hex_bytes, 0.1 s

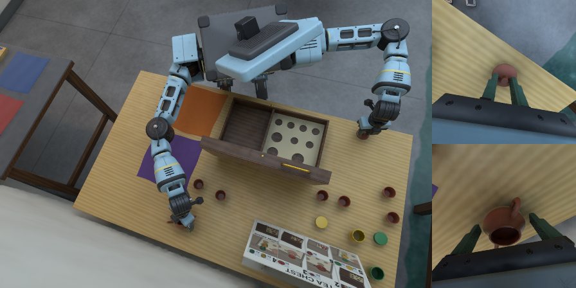R -284 1194 109, -18 97 -18, 69 -1 -73, 104. L 538 1193 480, 0 100 -1, 100 0 1, 27. Base. Camera 1222, -11 93 35, 99 11 0

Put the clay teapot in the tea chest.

7FF7FA80280080080014F800800800800800800C8F800800800
